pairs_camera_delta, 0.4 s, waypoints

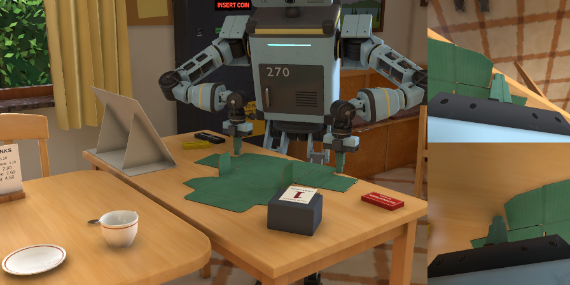R 94 37 1904, 1 97 26, 82 14 -55, 0. L 440 94 1675, 1 97 25, 83 13 -55, 0. Base. Camera 541, -1 -97 -26

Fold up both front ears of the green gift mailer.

R: position x=+9 y=+4 z=-6 rotation rx=-0.1 ry=+0.0 rz=-0.3 grip=+1 | L: position x=-13 y=-14 z=+5 rotation rx=+0.3 ry=+0.1 rz=+0.4 grip=+1 | base forward=+0 left=+0 turn_left=+0.0
